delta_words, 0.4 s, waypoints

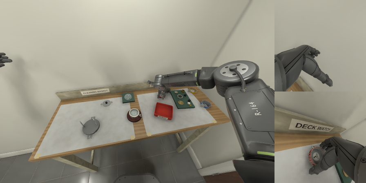R 187 498 493, 0 100 0, 69 0 73, 75, tips 13 -4 104, 18 83 105, 3 83 105, -10 84 102, -24 84 88. L -514 153 347, 55 22 81, 83 -3 -56, 81, tips 13 10 103, 18 -89 104, 3 -90 105, -11 -90 102, -24 -88 86. Base. Camera 519, 0 69 72, 100 0 0

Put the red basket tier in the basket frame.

R right 1 down 2 tipaway 0 close 7t500506500i500493500m500494500r500495500l500498501 L right 0 tipaway 0
